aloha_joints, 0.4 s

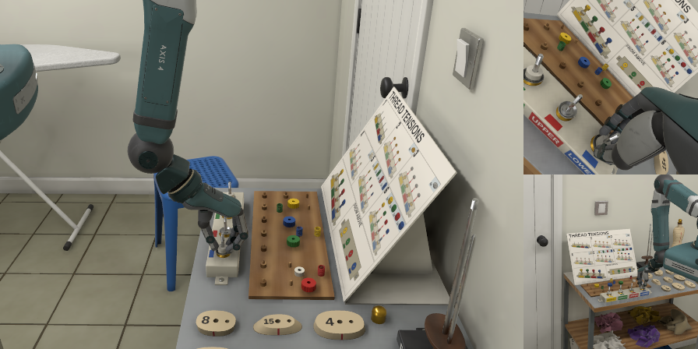R joints 10 65 128 -50 0, 452 -54 51, 0 0 -100, 98 -18 0, 12, tips 15 32 125, 22 59 126, 4 59 125. Torso joints 819. Camera 329 -836 615, 22 86 -46, 97 -25 0
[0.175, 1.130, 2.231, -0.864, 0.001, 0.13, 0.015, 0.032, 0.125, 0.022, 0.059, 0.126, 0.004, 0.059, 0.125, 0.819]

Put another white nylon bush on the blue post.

[0.174, 1.128, 2.232, -0.865, 0.002, 0.15, 0.015, 0.030, 0.125, 0.021, 0.062, 0.126, 0.004, 0.062, 0.125, 0.819]
